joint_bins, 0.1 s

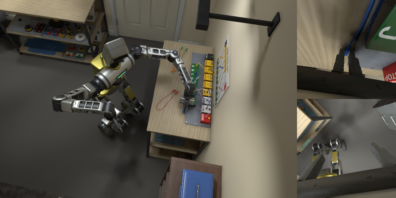R joints -7 126 31 107 -49 97 -148, 337 -319 335, 0 0 -100, 0 -100 0, 110. L joints 75 46 -88 75 -78 54 137, 569 207 22, 24 -45 -86, 90 44 2, 11. Torso joints 323. Base. Camera 836 -627 1634, -30 39 -87, 77 64 3

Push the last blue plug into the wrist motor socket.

128 127 128 129 128 128 128 255 136 127 124 128 128 135 130 0 129 128 128 128
